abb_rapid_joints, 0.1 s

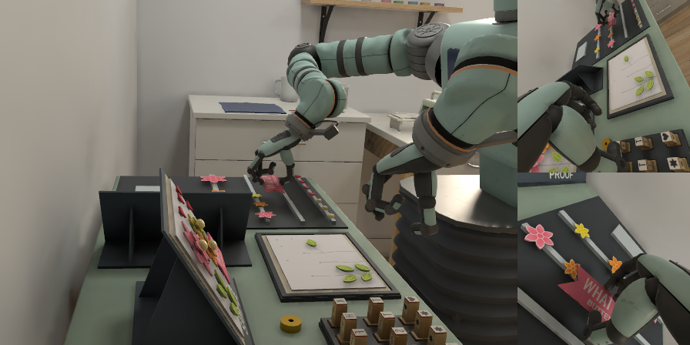R joints 74 58 -78 131 66 -100 125, 450 -127 840, 0 0 -100, 100 0 0, 19, tips 13 17 91, 14 60 91, 5 37 58. L joints 62 114 -67 119 150 -50 -47, 398 360 935, 0 0 -100, -47 88 0, 25, tips 13 -13 91, 13 -65 92, 6 -36 63. Torso joints 196. Base. Camera 658 920 1152, -17 -95 -26, -99 16 5
T_ROB_R: MoveAbsJ [74.4,58.3,-77.5,130.8,65.6,-99.6,125.0], vmax, fine, tool0;
T_ROB_R: g_MoveTo 19.2;
T_ROB_R: Set_thumb [13.4,16.5,90.9];
T_ROB_R: Set_index [13.9,59.8,91.4];
T_ROB_R: Set_middle [5.2,36.9,58.4];
T_ROB_L: MoveAbsJ [62.1,113.9,-67.1,119.0,150.1,-50.5,-47.1], vmax, fine, tool0;
T_ROB_L: g_MoveTo 25.5;
T_ROB_L: Set_thumb [13.0,-12.7,90.9];
T_ROB_L: Set_index [13.3,-65.4,91.6];
T_ROB_L: Set_middle [5.6,-36.1,62.5];
Set_torso [195.7];
Set_base [0.0,0.0,0.0];

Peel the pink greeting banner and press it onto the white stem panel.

T_ROB_R: MoveAbsJ [77.0,48.3,-78.8,128.9,69.9,-108.9,134.0], vmax, fine, tool0;
T_ROB_R: g_MoveTo 18.0;
T_ROB_R: Set_thumb [13.3,17.5,89.9];
T_ROB_R: Set_index [13.8,58.0,90.7];
T_ROB_R: Set_middle [5.2,36.9,59.4];
T_ROB_L: MoveAbsJ [62.1,113.9,-67.1,119.0,150.3,-50.4,-47.3], vmax, fine, tool0;
T_ROB_L: g_MoveTo 25.6;
T_ROB_L: Set_thumb [12.9,-12.7,90.9];
T_ROB_L: Set_index [13.3,-65.4,91.5];
T_ROB_L: Set_middle [5.6,-36.1,62.6];
Set_base [-0.1,-0.1,0.0];
